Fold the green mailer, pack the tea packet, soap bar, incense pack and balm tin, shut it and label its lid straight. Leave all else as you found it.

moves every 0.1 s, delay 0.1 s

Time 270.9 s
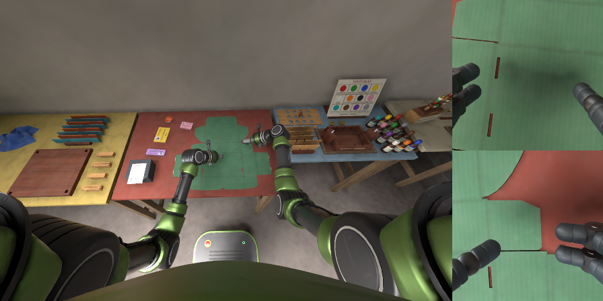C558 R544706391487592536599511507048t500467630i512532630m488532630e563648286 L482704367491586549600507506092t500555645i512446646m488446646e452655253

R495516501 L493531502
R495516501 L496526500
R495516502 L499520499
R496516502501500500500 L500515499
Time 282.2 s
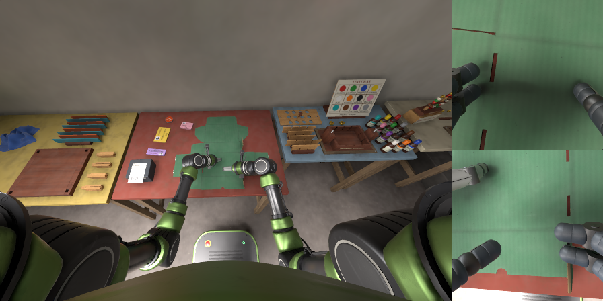C558 R519696346482591537598516508048t500468629i512531630m488535630e562655243 L480714369492586551600506507093t500556646i512446646m488445647e452655256

R551504529500501498500
R551510527500501498500 Lt500503500
R551517525500501498500 Lm500502501
R550521524500501498500
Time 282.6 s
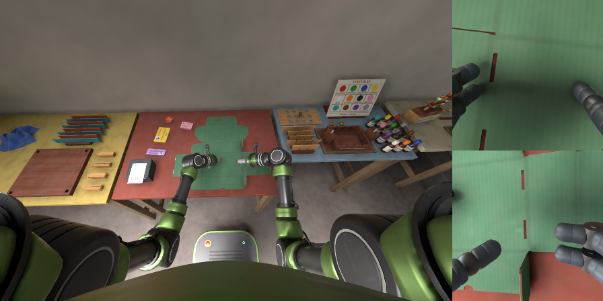C558 R537696355483591537599515508047t500468629i512531630m488532631e560656251 L480714369492586551600506507093t500556646i512446646m488445647e452655256

R549525521500501498500
R549528517500501498500
R549531510500501497500
R546532505
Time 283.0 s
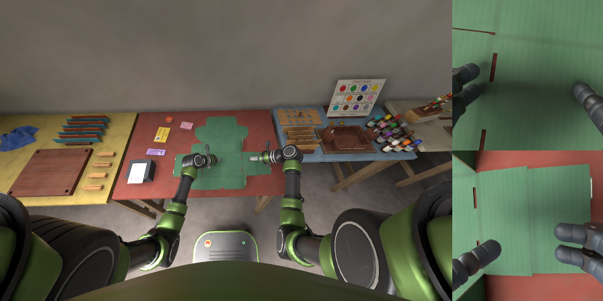C558 R554704363485592537599513507047t500468629i512531630m488532631e562655259 L480714369492586551600506507093t500556646i512446646m488445647e452655256

R532530502
R516527501
R505518501
hold
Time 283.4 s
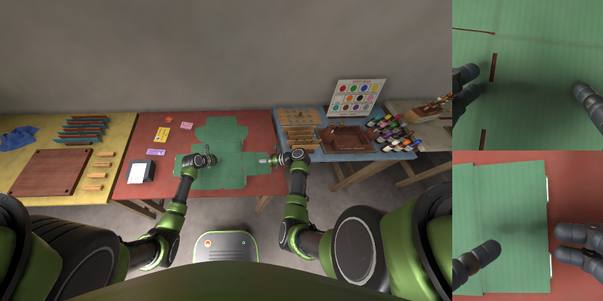C558 R566714364487592537599512506047t500468629i512531630m488532631e565654263 L480714369492586551600506507093t500555646i512446646m488445647e451655256

hold
Lm500503500
hold
hold
R498503500
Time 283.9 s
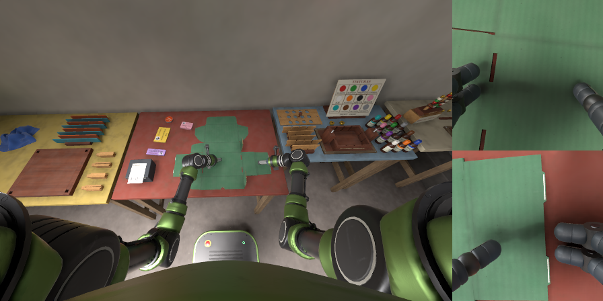C558 R566716364487592537599511506047t500468629i512531630m488532631e565654264 L480714369492586551600505507093t500555646i512446646m488445646e452655256

R496506500
R489506500 Lm500504501
R483503500
R485502499500500502500
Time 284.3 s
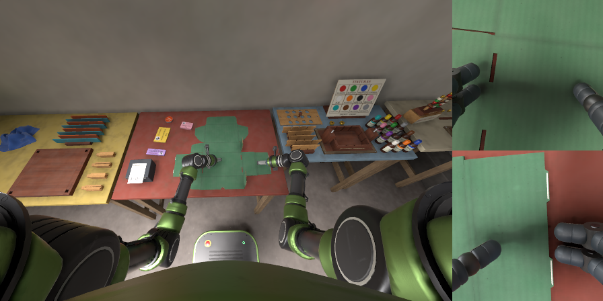C558 R565717364487592537599511506047t500468629i512531630m488532630e565654263 L480714369492586551600505507093t500556646i512446646m488445646e452655256

R491501499500499504500
R496500499499497509500
R498498499499495513500m500494500
R499494499499494516500m500492500 Lt500503500m500505502
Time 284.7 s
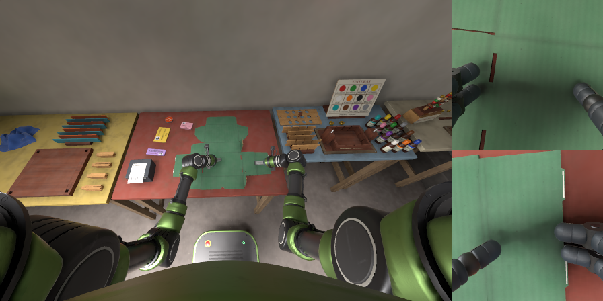C558 R562717364484591537599514507050t500468629i512531630m488537631e564654263 L480714369492586551600505507093t500555646i512446646m488445646e451655256

R498490498500493518500m500491500
R497486499500493518500m500489499
R496482499500493517500m500487498
R494479499500494516500m500485497
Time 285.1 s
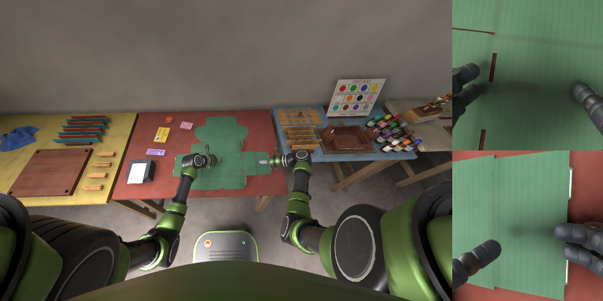C558 R561714363465587535594532514051t500468629i512531630m488540632e567653268 L480714369492586551600506507093t500555646i512446646m488445647e451655256

R492477499500494515500m500483497 Lt500503499m500506501
R489476500500495514500m500481496
R487476500500495511500m500479496 Lt500504499m500507501
R482474499500497508500m500480496 Lt500504500
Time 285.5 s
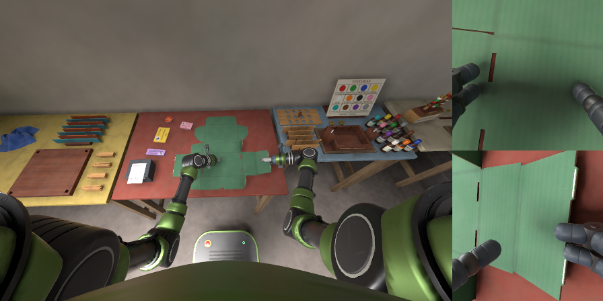C558 R560705363447579532585548521049t500468629i512531630m488537630e570652272 L480714369491586551600506507093t500555645i512446646m488444647e451655256

R478472499m500484497
R472468499m500492499 Lm500507501
R468465500m500497500
R462465499m500501501 Lt500502501
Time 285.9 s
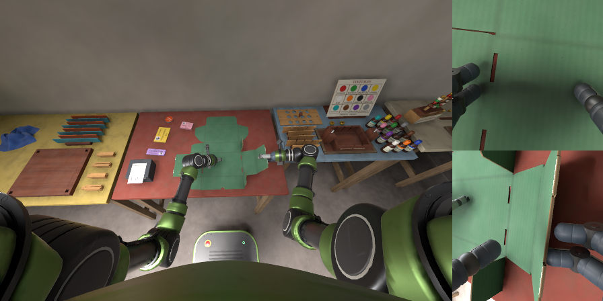C558 R554696362443576531582552522041t500468629i512531630m488520627e569653270 L480714369491586551600506507094t500556645i512446646m488446647e452655256

R458468500m500504502
R455473500m500506502
R452479500m500507502 Lt500502501
R450485500m500507502
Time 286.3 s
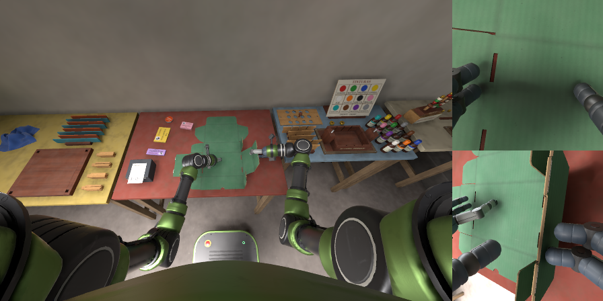C558 R541685362443576531582553522043t500468629i512531630m488524629e565654266 L480714369492586551600506507093t500556645i512446646m488446647e452655256

R449491500500500500500m500506501
R448499500500502496500m500505501 Lt500502500
R448507500500503492500
R449513501500504489500m500502501 Lt500501500
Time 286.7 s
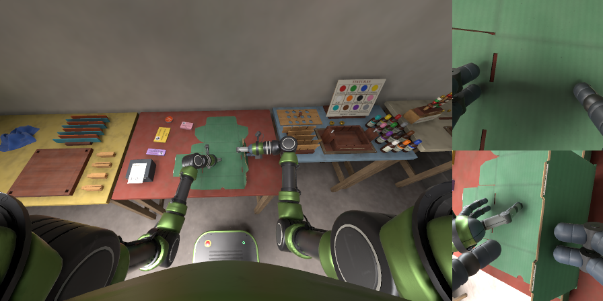C558 R524681362444577531583551522046t500468629i512531630m488531630e562654264 L480714369492586551600505507093t500556646i512446646m488446647e452655256

R452515501500505487500 L500510498t500505500i500496500m500502501
R464502502501506485500 L500499498499501501500t500506500
R477483502501507483500t500495506i500505506m500505506 L498488497499502501500t500507500m500501501
R489463501501508482500t500487516i500513516m500515517 L489480494m500500501
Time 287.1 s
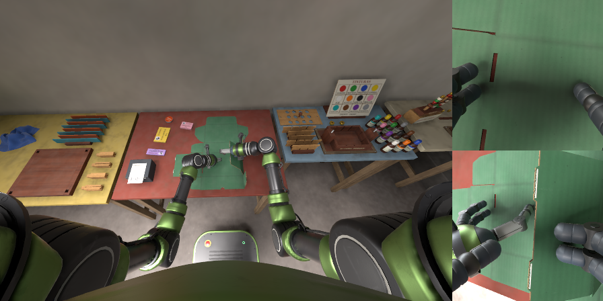C558 R508685362459585533591538517047t500468629i512531630m488533631e559655262 L480714369492586550600506507095t500557646i512443646m488446647e452655255

R495453499501509481500t500481515i500521515m500525516 L479475490t500498500i500505500m500504500
R497463497501509480500t500479510i500523510m500530510 L473482481t500489500i500512500m500510499
R496483498501508481500t500493504i500500503m500504505 L471491474i500512500m500509499
R494512501501506485500t500497501i500502501m500500501 L472496469t500489500i500512497m500510495
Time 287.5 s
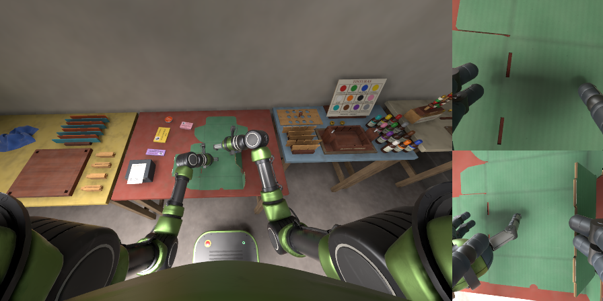C558 R505673362482591537598516508089t500449645i512551646m488559648e555654264 L474707365492586550600506505093t500559646i512446646m488450647e450655250

R492536504502504490500t500493500i500507500m500499498 L473498467t500489496i500512490m500512487
R491552506503503493500t500483500i500519500m500511497 L475497466t500489493i500514485m500512484
R491557506503503494500t500490500i500508499m500502497 L476497467t500488487i500508489m500503493
R493559505503502495500t500490500i500509500m500507499 L479499471498501498500t500489486i500504493m500503494
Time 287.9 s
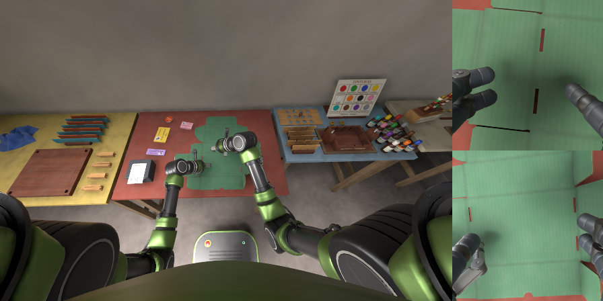C558 R503681363498592539600501502104t500440646i512560647m488562648e554654265 L465706354492586550600506505062t500544643i512464638m488466636e450655239

R497558504503502496500t500491499i500510499m500509499 L482502476495503495500t500495493i500501497
R503559502 L485507481493504492500t500498498i500500499m500500499
R507555501t500495500 L488510486492505490500t500496500i500504498m500503498
R507539499i500501500 L490514488492505490500t500498498i500500499m500500499
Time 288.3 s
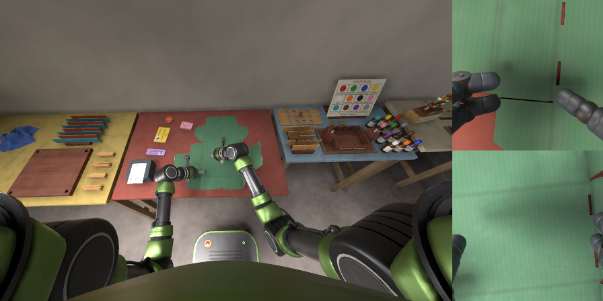C558 R502701366504591542600496499126t500426645i512573646m488572646e553654264 L459707346498589546600501502050t500535632i512468631m488468631e452655234

L491515490493505490500t500496499i500502500m500503499
L494518493495503493500t500501498i500499500m500499500
L497519496t500501499
L499515498i500499500
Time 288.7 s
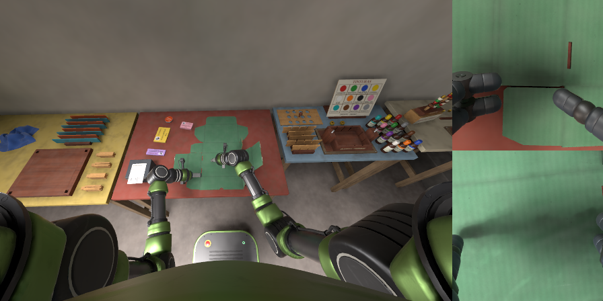C558 R503711365504591542600496499126t500425646i512574646m488574646e554654263 L456712342511592539599490497045t500531631i512469630m488469630e452655237

hold
hold
hold
hold
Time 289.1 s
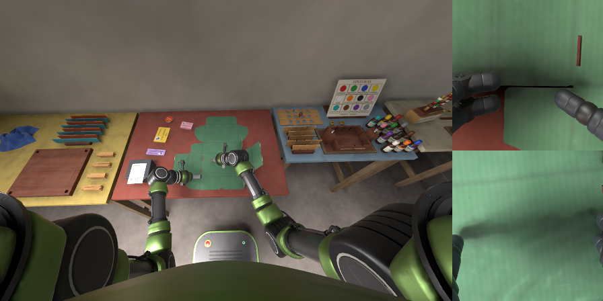C558 R503711365504591542600496499126t500425646i512574646m488574646e554654263 L455716342511592538599489497047t500533630i512469630m488468630e452655238

hold
hold
R501499499 L502500500
hold
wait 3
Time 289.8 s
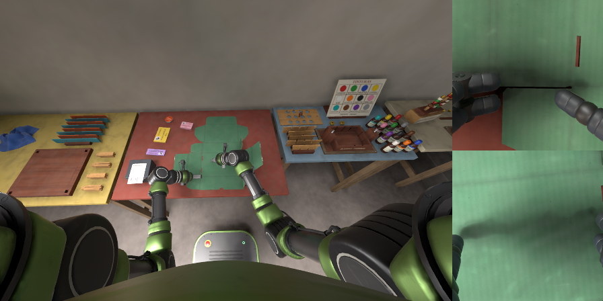C558 R504711365504591542600496499126t500425646i512574646m488574646e554654263 L456716342511592538599489497047t500533630i512469630m488468630e452655238

R499502499500499500500
R497506500 L500500499
R497511500 L499502499
R498515500 L499505499
R500517500 L505504499500499500500
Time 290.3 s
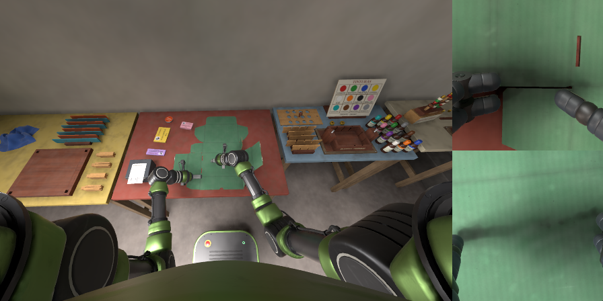C558 R503713365504591542600496500126t500425646i512574646m488574646e554654263 L456717342511592538599489497047t500533630i512469630m488468630e452655238

R500516499 L510502499
R501515498 L510501499500500498500
R502515498m500499501 L506500500500502496500
Rm500498502 L502499499500504491500m500503500
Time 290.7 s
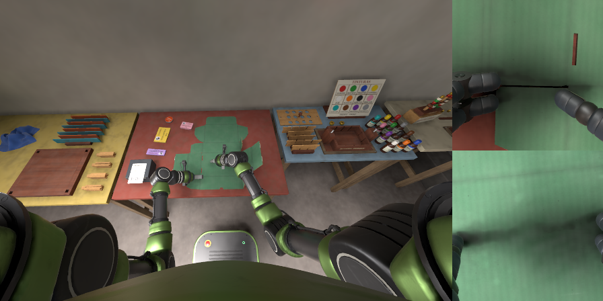C558 R502715367503590543600497500126t500425646i512574646m488576645e553654265 L457717343511592538599489498049t500533630i512469630m488466631e452655239

Rm500497502 L500497499500505487500
L499494499500506483500m500506500
Rm500496502 L499491499500507482500
Rt500500499m500495502 L500486499500507481500m500507500
